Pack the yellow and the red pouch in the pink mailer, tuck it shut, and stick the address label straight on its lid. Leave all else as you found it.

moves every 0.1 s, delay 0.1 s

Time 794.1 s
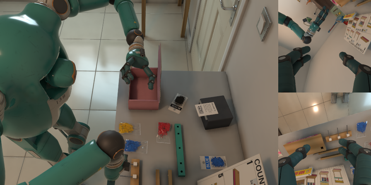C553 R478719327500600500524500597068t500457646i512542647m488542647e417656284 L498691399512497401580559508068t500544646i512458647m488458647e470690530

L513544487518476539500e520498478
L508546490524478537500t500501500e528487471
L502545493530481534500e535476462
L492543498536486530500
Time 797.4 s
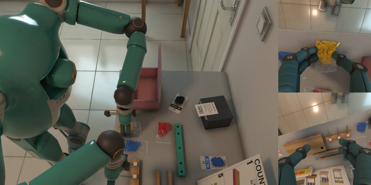C553 R478719327500600500524500597068t500457646i512542647m488542647e417657284 L483765397500600500504500600032t500526645i512476646m488477646e493690470

hold
hold
Li500506499m500505499
Lt500495499i500506499
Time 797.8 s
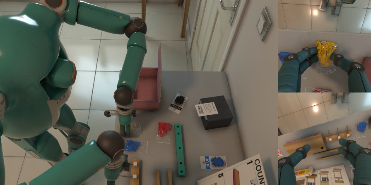C553 R478719327500600500524500597068t500457646i512542647m488542647e417657284 L482765397500600499504501600021t500518644i512479646m488480646e493690470

Lm500505499
hold
Lt500496499i500506499
Lm500504499
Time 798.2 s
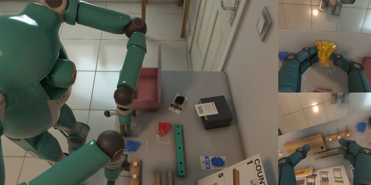C553 R478719327500600500524500597068t500457646i512542647m488542647e417657284 L482765397500600499504501600019t500516644i512479645m488482645e493690470

Li500506499
Li500506499
Lt500496499
Lm500504500
hold
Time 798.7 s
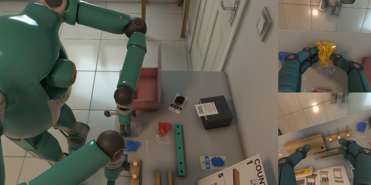C553 R478719327500600500524500597068t500457646i512542647m488542647e417656284 L482765397500600499504501600017t500516644i512481645m488482645e493690470

Lt500496499
Li500505500
Lm500504499
hold
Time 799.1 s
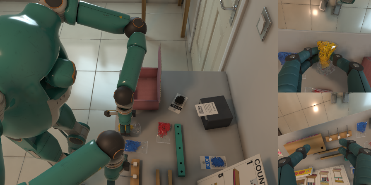C553 R478719327500600500524500597068t500457646i512542647m488542647e417656284 L482765397500600499504501600015t500515644i512483645m488483645e493690470

Lt500495498m500505499
hold
Li500505499
Lt500496499
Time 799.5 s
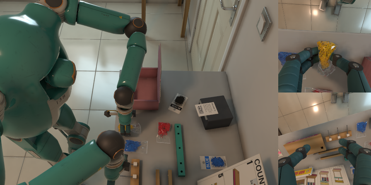C553 R478719327500600500524500597068t500457646i512542647m488542647e417656284 L482765397500600499504501600013t500514643i512483645m488485645e493690470

hold
Li500504500m500502500
Lt500497500
Lt500498500
Li500503500m500501500
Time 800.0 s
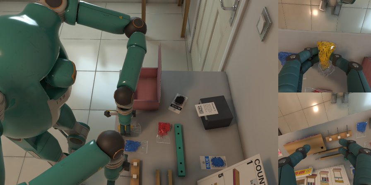C553 R478719327500600500524500597068t500457646i512542647m488542647e417656284 L482765397500600499504501600012t500513644i512483645m488485645e493690470

Lt500499500
Lt500501500i500502500m500500501
Lt500502501i500501501m500499501
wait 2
Lt500501501
hold
Li500500501m500499501
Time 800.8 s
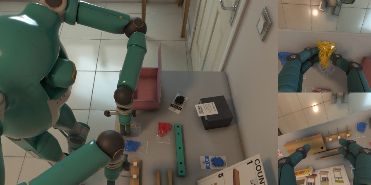C553 R478719327500600500524500597068t500457646i512542647m488542647e417656284 L482765397500600499504501600014t500515645i512483646m488485646e493690470

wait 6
L500500502i500502500e501496499
L500494502t500497499i500504499m500502499
L501483501
L501473499t500495498m500504499
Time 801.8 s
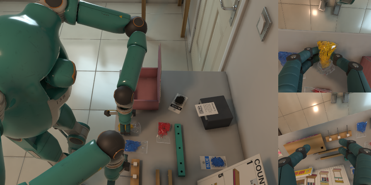C553 R479719327500600500524500597068t500457646i512542647m488542647e417657284 L482764398500600500504500600016t500517646i512483647m488483647e494688470

L504467497500502499500
L509464494500504497500
L518466488500506495500
L524470484500508494500
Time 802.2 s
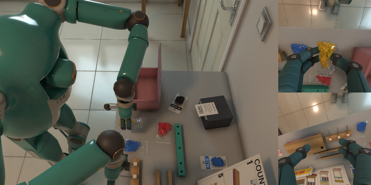C553 R479719327500600500524500597068t500457646i512542647m488542647e417656284 L485751396502600500506500600013t500515645i512484646m488485646e495681470

L527475481500510493500
L527481482500510493500
L521487486500507495500
L513492491499505496500
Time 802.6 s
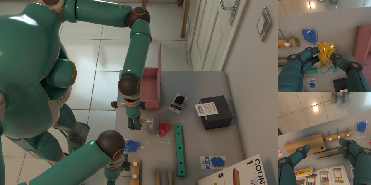C553 R479719327500600500524500597068t500457646i512542647m488542647e417656284 L496739389512599499520499598013t500515645i512484646m488485646e496673464

L506497496
L502499499
hold
hold
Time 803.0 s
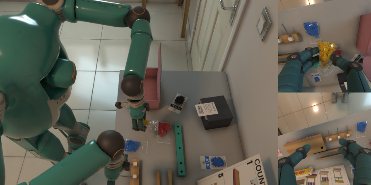C553 R479719327500600500524500597068t500457646i512542647m488542647e417656284 L499737387515599497524499597013t500515645i512484646m488485646e496671463

L500501500
B498502502
B493508508
B486515515
B480522521
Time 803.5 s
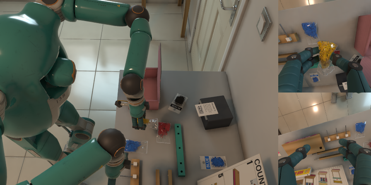C553 R479719330500600500523500597068t500457646i512542647m488542647e417656286 L499737390515599498523499597013t500515645i512484646m488485646e495671465

B476527526
B473531530
B470532533
B470532533
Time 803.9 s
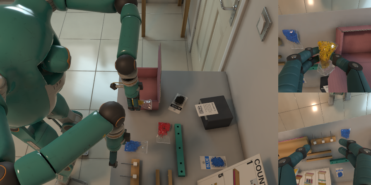C553 R478719352500600500515500599068t500457646i512542647m488542647e420656301 L493737414515599499515499599013t500515645i512484646m488485646e484671486

B471531531
B474528528
B479523523
B484518518
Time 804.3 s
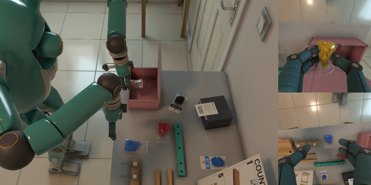C553 R475718377500600500506500600068t500457646i512542647m488542647e422656321 L484737439516599500505499600013t500515645i512484646m488485646e468672510

B490511511
hold
hold
hold
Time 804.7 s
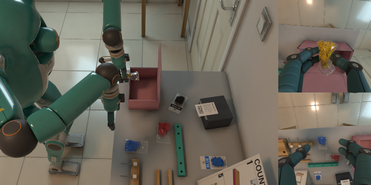C553 R473718384500600500503500600068t500457646i512542647m488542647e422656328 L481737446516599500503499600013t500515645i512484646m488485646e461672520

hold
hold
hold
hold
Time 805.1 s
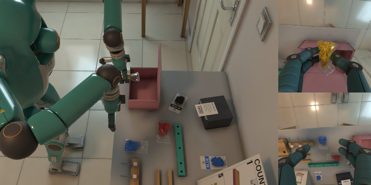C553 R473719383500600500503500600068t500457646i512542647m488542647e422656328 L481737446516599500503499600013t500515645i512484646m488485646e462672519

hold
hold
hold
hold
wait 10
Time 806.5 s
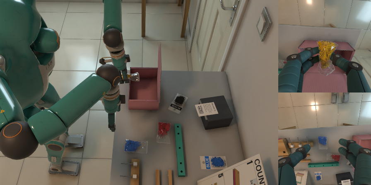C553 R473719383500600500503500600068t500457646i512542647m488542647e422656328 L481737446516599500503499600013t500515645i512484646m488485646e462672519

hold
hold
hold
hold
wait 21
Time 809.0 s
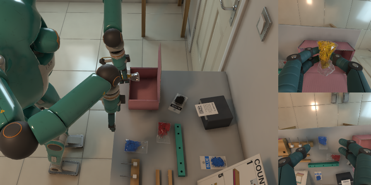C553 R473719383500600500503500600068t500457646i512542647m488542647e422656328 L481737446516599500503499600013t500515645i512484646m488485646e462672519

hold
hold
hold
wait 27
R504503501500496500500 L507499498
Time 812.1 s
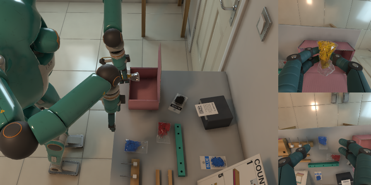C553 R473719383500600500503500600068t500457646i512542647m488542647e422656328 L481737446516599500503499600013t500515645i512484646m488485646e462672519

R510506503500491500500 L515499497
R519512505500484500500 L525499494
R526516507500477500500 L531499493
R532519508500473500500 L529499493499500500500
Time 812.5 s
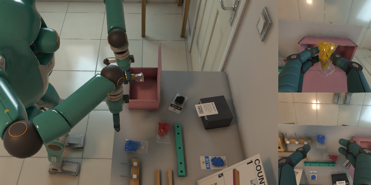C553 R478721384500600500490500599068t500457646i512542647m488542647e426659330 L487737444515599500503499600013t500515645i512484646m488485646e462672517

R535519509500470500500 L522500495
R537519510500468500500 L512500498
R538518510500467500500 L504500499
R538518510500468499500
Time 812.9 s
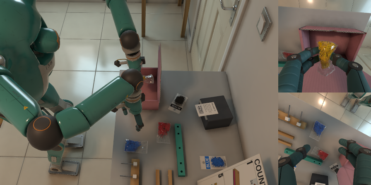C553 R493730388499600501449499586068t500457646i512542647m488542647e436666339 L497737442515599500503500600013t500515645i512484646m488485646e462672512

R537519510500468499500e522510530 L500500500
R535522510499468499500
R533523509500468499500
R528525507500470500500
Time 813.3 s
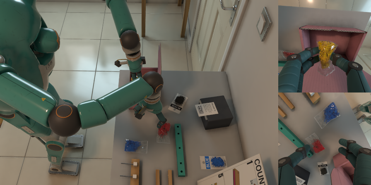C553 R509738392500600500415500553068t500457646i512542647m488542647e446671352 L497737442515599500503500600013t500515645i512484646m488485646e462672512

R524523506500474500500
R518518505500481499500
R511511503500488499500
R505505501500494499500
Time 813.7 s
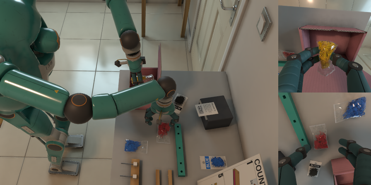C553 R519748395499600501402499518068t500457646i512542647m488542647e451677366 L497737442516599500503500600013t500515645i512484646m488485646e462672512

hold
hold
hold
hold
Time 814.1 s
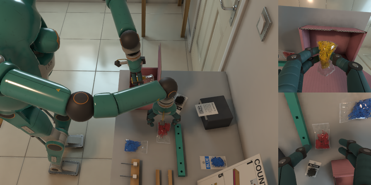C553 R520749396500600501401500512068t500457646i512542647m488542647e452678367 L497737442516599500503500600013t500515645i512484646m488485646e462672512

hold
hold
hold
hold
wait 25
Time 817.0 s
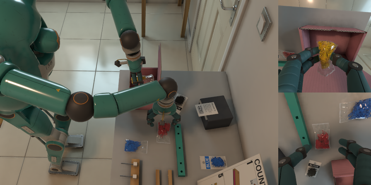C553 R520749396500600501401500512068t500457646i512542647m488542647e452678367 L497737442515599500503500600013t500515645i512484646m488485646e462672512

hold
hold
hold
hold
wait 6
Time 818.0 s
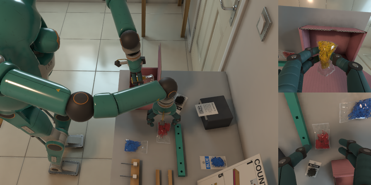C553 R520749396500600501401500512068t500457646i512542647m488542647e452678367 L497737442516599500503500600013t500515645i512484646m488485646e462672512

hold
hold
hold
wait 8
R501504500 L502504500t500495499i500504499m500503499
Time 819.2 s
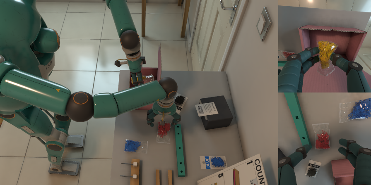C553 R520749396500600501401500512068t500457646i512542647m488542647e452678367 L497737442515599500503500600013t500515645i512484646m488485646e462672512

R502509500 L504510499t500493497i500506498m500505498
R502516501499499500500 L506519499500501500500
R502521502t500504500i500496500m500496500 L507524499t500494497i500506498
R502523502t500512500i500488500m500488500 L506529499t500495499i500505499m500504499
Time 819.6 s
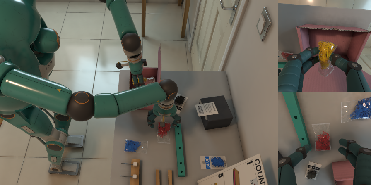C553 R521753396500600500401500512068t500457646i512542647m488542647e452680369 L499741442515599500503500600008t500512644i512486645m488487645e462674511

R501523501t500512500i500488500m500488500 L505530500
R501520500t500512500i500488500m500488500 L503529500
R501516500t500512500i500488500m500488500 L501528500e497512495
R500511500t500512500i500487500m500487500 L500525500t500502500i500499500m500498500
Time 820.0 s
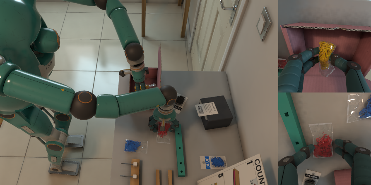C553 R521762396500600500401500512045t500468646i512530647m488530647e452686374 L501753441515599500504500600006t500511644i512487646m488488645e460682508

R499508500t500502499i500498499m500498499 L500521500t500513501i500489501m500488501
R499505500t500506498i500495498m500495498 L500514500t500520501i500483501m500482501
Rt500510497i500493498m500493498 L500509500t500518501i500484501m500483501
Ri500491498m500491498 L500504500t500513500i500489500m500489500
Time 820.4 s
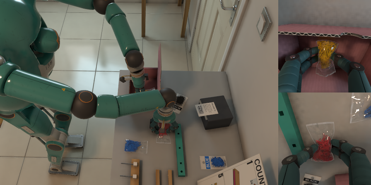C553 R522765396500600500401500512030t500476645i512523646m488523646e452687375 L501763441516599499504500600026t500522645i512478647m488478646e459686506

R500502500t500509498 Lt500505500i500495500m500496500
Lt500501500
Lt500499500i500496500
Li500495501
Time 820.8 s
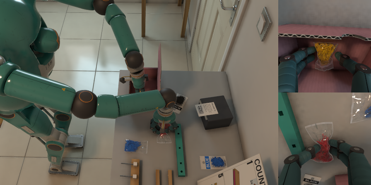C553 R522766396500600500401501512019t500482644i512517645m488518645e452687375 L501763441516599499504500600046t500533645i512471646m488469647e459687506

Rm500495499
Li500495501
Ri500496499
Li500494501
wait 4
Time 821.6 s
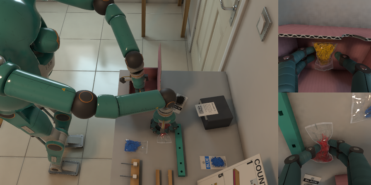C553 R522766396500600500401500512017t500483644i512516645m488516645e452687375 L501763441516599499504500600047t500533645i512469646m488469647e459687507

Rt500505498 Li500495502
Rt500505499
Li500496502
Rt500505499
Ri500496499 Li500496501
Rm500496499
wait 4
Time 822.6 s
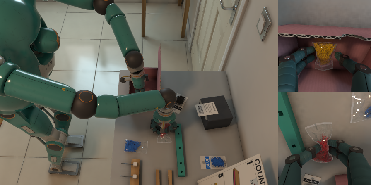C553 R522766396500600500401501512015t500484644i512515645m488516645e452687375 L501763441516599499504500600047t500533645i512469647m488469647e459687507

hold
Li500496500
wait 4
Rm500496499
hold
hold
Li500497501
Rt500505498
hold
hold
Rt500505499 Li500498501
hold
hold
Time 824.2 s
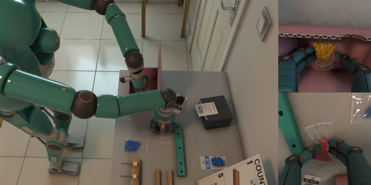C553 R522766396500600500401500512014t500484644i512515645m488516645e452687375 L501763441516599499504500600047t500533645i512468647m488469647e459687507

Rm500496499
R499500500 L500499500
R499495500t500503499i500497500m500497500 L499494500
R500487500i500498500 L499486499
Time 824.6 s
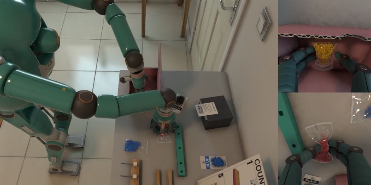C553 R522766396500600500401500512014t500484644i512515645m488516645e452687375 L501763441516599499504500600047t500533645i512468647m488469647e459686507

R500474500500501500500 L498475499i500501499
R497466501500503500500e500478483 L496466501i500502499
R488462503501507500500t500503500e496475474 L496461505499498502500
R479462506501513499500t500502500m500497499 L496460508496495504500
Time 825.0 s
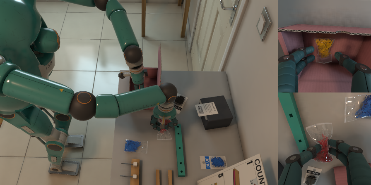C553 R521756396501600500401501514015t500484644i512515646m488516646e452682370 L500753441516599499504500600047t500533645i512468647m488469647e461681509

R469464509502522498500 L497462517493491508500
R461471514502528498500t500503499i500497500 L497468526490486513500
R464477523503531498500 L498471534486482517500e496495544
R472482533503533497500 L500473539483480519500e492498549
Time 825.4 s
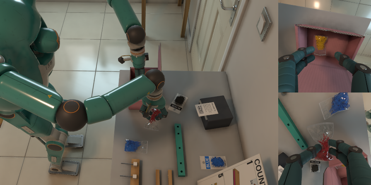C553 R509741400504600501409503542015t500484645i512515646m488516646e447673355 L498737448505599491490510599047t500533645i512469647m488469647e461675520

R484491544503533498500t500504499 L500475541483479519500
R494497554503533498500m500497499 L499475541483479519500
R500501558503534498500e518502539 L498474540483479520500
R502502560503534497500 L498475540483478520500
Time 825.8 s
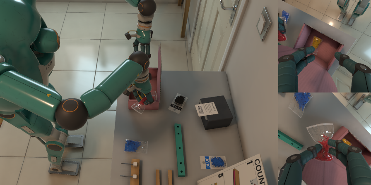C553 R501736418509600502439503579014t500484645i512514646m488516646e449672358 L497725465485592464456526586047t500533645i512469647m488469647e456675541

R503502558502533497500m500496499 L498475540484479519500
R502503556502531497500 L498476540484479519500
R502501546502526497500i500497499 L498477536484481518500
R501501534502519498500 L498481531486483516500
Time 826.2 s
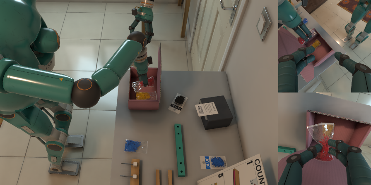C553 R502736443513599500484502599013t500485645i512514646m488515646e456673379 L496713481476574437424527560047t500533645i512469647m488469647e447678558

R501500519502511499500 L498486522490488511500
R501500508501505499500 L499491514494492507500e490498512
R501501502 L500496506
L500499501499499501500
